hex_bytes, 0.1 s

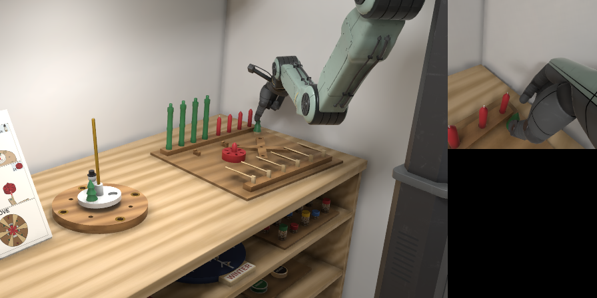R 166 644 2000, -31 94 18, 29 -9 95, 22, tips 20 28 149, 20 85 150, 8 53 89, -13 48 80. Base. Camera 726, 3 36 93, 100 -7 0

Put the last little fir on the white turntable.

7E57F984E800800800DE4800800800800800800800800800800800800800800800
